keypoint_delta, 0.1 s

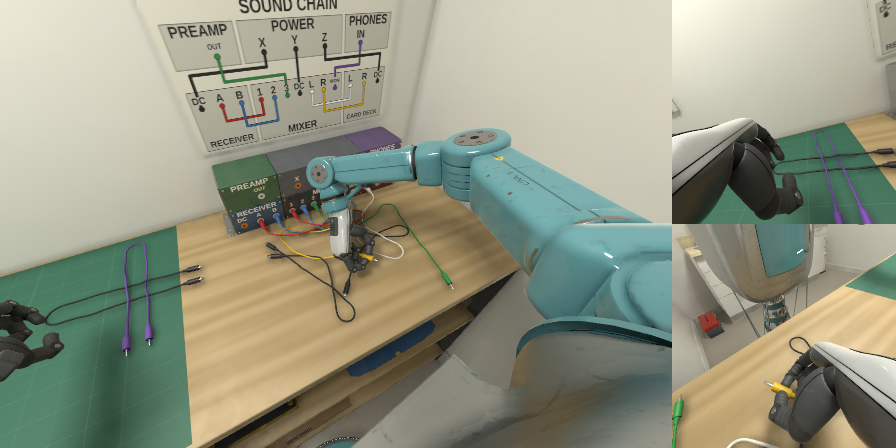R 78 467 350, 71 70 -8, -46 37 -81, 0, tips 18 36 106, 18 57 108, 7 44 63. L -445 391 158, 3 88 47, 76 29 -58, 12, tips 17 -28 107, 17 -66 108, 6 -44 74. Base. Head -33 45. Camera 510, 0 71 71, 100 0 0

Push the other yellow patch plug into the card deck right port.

R502502517511488488507493494t502512493i503487492m500500500 L500500500497498503504501498t499500500i500500500m500500500 B500500500 E499500
